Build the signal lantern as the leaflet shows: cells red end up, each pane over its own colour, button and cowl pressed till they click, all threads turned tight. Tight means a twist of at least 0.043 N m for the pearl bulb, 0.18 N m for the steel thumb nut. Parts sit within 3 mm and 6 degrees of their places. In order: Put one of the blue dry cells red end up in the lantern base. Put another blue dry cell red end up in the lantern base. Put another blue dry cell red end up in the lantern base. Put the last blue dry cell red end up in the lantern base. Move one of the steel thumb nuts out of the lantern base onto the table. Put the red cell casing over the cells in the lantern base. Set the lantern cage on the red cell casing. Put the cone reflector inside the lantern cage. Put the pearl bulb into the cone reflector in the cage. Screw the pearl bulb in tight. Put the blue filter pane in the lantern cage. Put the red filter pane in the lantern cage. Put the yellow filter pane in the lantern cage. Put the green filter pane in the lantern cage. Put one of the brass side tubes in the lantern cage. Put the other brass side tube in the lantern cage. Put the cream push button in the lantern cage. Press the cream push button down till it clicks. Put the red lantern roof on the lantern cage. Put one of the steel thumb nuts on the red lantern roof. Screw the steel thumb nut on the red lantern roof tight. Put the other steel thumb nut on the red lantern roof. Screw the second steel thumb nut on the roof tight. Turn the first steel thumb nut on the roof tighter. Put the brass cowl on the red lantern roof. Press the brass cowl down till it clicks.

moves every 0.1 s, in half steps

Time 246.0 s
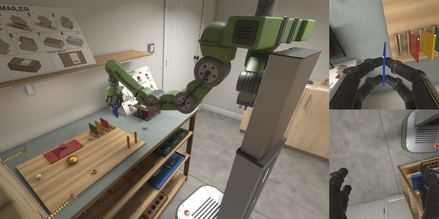C529 R659638528500600500424500435126t518426647i518574647m482574647r482426647e621597465 L429622483489599513420500440000t519507646i518493647m482493646r482507646e495592437

L567438567500560500500
L567440567502560499500
L564440570503560500500
L564440570503560500500
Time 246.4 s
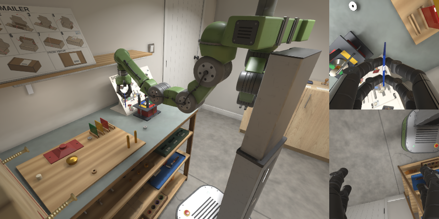C529 R659638528500600500424500435126t518426647i518574647m482574647r482426647e621597465 L442610498495598518402499478000t519507646i518493647m482493646r482507646e498584443

L564440570502560499500
L563444572502562499500
L563454578500562500500
L561466582498564501500
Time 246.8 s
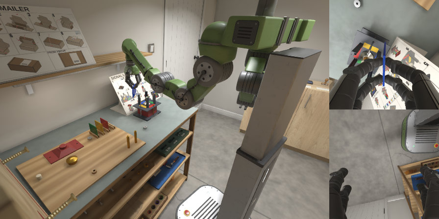C529 R659638528500600500424500435126t518426647i518574647m482574647r482426647e620597465 L455600514504598517402500522000t519507646i518493647m482493646r482507646e501573451

L558478582497562500500
L549488573497554500500
L537498555498540501500
L522512531500524503500
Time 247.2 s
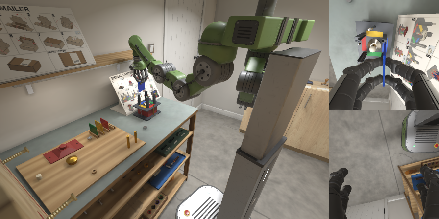C529 R660638529500600500424500435126t518426647i518574647m482574647r482426647e620597465 L465598528509599512416501554000t519507646i518493647m482493646r482507646e503563462

L511516511501512502500
L504510502
hold
hold
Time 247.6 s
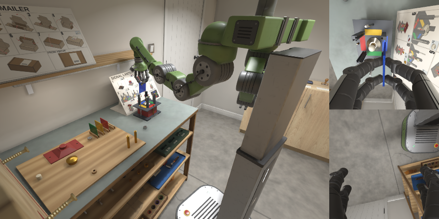C529 R659638528500600500424500435126t518426647i518574647m482574647r482426647e620597465 L465600529509599513418500557000t519507646i518493647m482493646r482507646e504565463

hold
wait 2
L499498496
hold
hold
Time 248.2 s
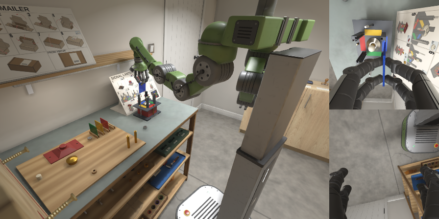C529 R660638528500600500424500435126t518426647i518574647m482574647r482426647e621597465 L465600529509599513418500557000t519507646i518493647m482493646r482507646e504565463

hold
L502498496499500498500
L501500494498502497500
L500504493498502497500
L499508496499502496500
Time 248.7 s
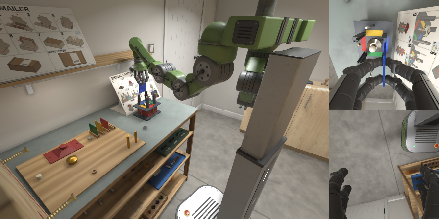C529 R660638528500600500424500435126t518426647i518574647m482574647r482426647e620597465 L465601528510599511418502558000t519507646i518493647m482493646r482507646e503564463

L500510497
L500510497
L500510497
L500510497
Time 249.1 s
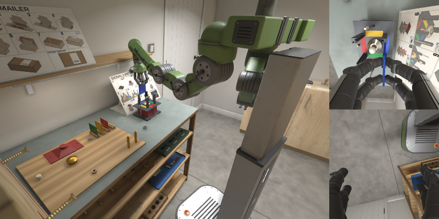C529 R659638528500600500424500435126t518426647i518574647m482574647r482426647e620597465 L465603528512599511419503558000t519507646i518493647m482493646r482507646e503565463

L502508496
hold
hold
hold
L500516497
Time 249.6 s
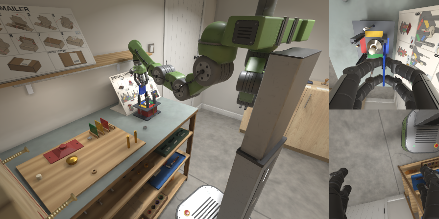C529 R660638528500600500424500435126t518426647i518574647m482574647r482426647e620597465 L465604528512599511419503558000t519507646i518493647m482493646r482507646e503566463

L500532497
L500544497
L500544497
L500546497
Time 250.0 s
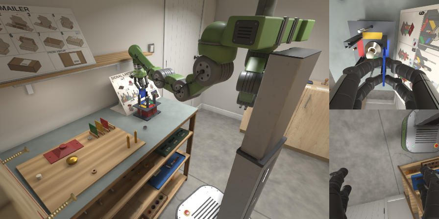C529 R660638528500600500424500435126t518426647i518574647m482574647r482426647e621597465 L465612528512599511419503558000t519507646i518493647m482493646r482507646e503571462

L502546496
L502538499
L500528497
L500514497
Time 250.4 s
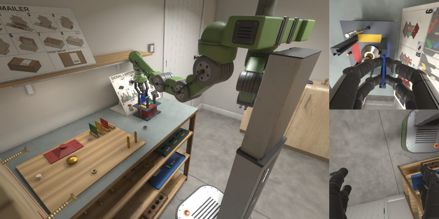C529 R660638528500600500424500435126t518426647i518574647m482574647r482426647e620597465 L465621528512599511419503558000t519507646i518493647m482493646r482507646e504576462

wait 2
Lt500490496i500516493m500514493r500487494
Lt500497499i500505498m500505498r500495498
Lt500501500i500499500m500499500r500501500
Li500499500m500499500r500501500
Lt500502500i500498500m500498500r500502500
Li500498500m500498500r500502500
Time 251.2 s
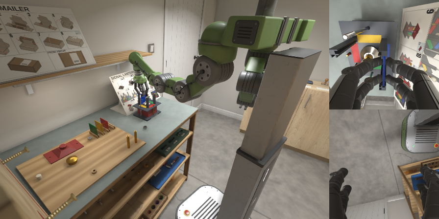C529 R660638528500600500424500435126t518426647i518574647m482574647r482426647e621597465 L465621528512599511419503558003t519509647i518490647m482490647r482510647e504577461

Lt500505500i500495500m500496500r500504500
hold
Lr500503500
Li500499500
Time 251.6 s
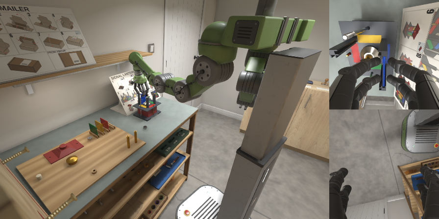C529 R659638528500600500424500435126t518426647i518574647m482574647r482426647e620597465 L465621528512599511419503558012t519514647i518486647m482487647r482513647e504577461

L502494499
L502474499
L500450497
L502422496
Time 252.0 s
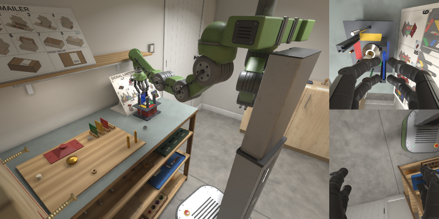C529 R659638528500600500424500435126t518426647i518574647m482574647r482426647e620597465 L465615528512599511419503558012t519514647i518486647m482486647r482514647e503574462

L502408496
L502410499
L500426497
L497450487500494500500
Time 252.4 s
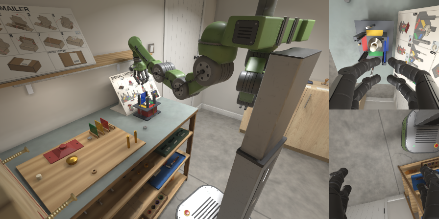C529 R660638528500600500424500435126t518426647i518574647m482574647r482426647e620597465 L465598528512599512418503558012t519514647i518486647m482486647r482514647e502563463

L491474472500484500500
L481500452500474500500
L472516438500464500500
L461532424500454500500
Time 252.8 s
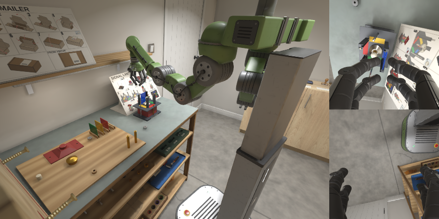C529 R660638528500600500424500435126t518426647i518574647m482574647r482426647e620597465 L460599518509599514408502539012t519514647i518486647m482486647r482514647e502565457

L449538418500448500500
L444540417500446500500
L439540421500444500500
L437542422498444501500
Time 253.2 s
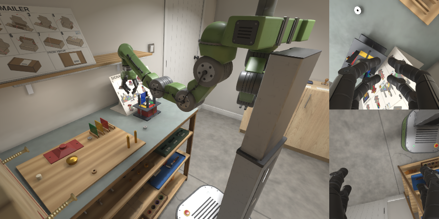C529 R659638528500600500424500435126t518426647i518574647m482574647r482426647e621597465 L448607502502599517400502501012t519514647i518486647m482486647r482514647e500577447

L436544423498446501500
L435542426498446501500
L435542426498446501500
L435540426500446503500
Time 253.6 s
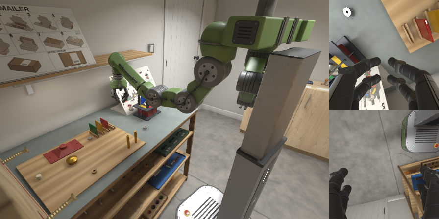C529 R659638528500600500424500435126t518426647i518574647m482574647r482426647e621597465 L434616487496599516407502463012t519514647i518486647m482486647r482514647e496586440

L435542426500446503500
L434540427498446501500
L435540429498446501500
L443536436498450501500
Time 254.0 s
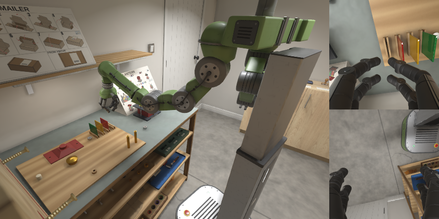C529 R659638528500600500424500435126t518426647i518574647m482574647r482426647e621597465 L420625472490599512428501431012t519514647i518486647m482486647r482514647e491591433

L453532445498458501500
L466526463498472501500
L483524478500484503500
L495514491
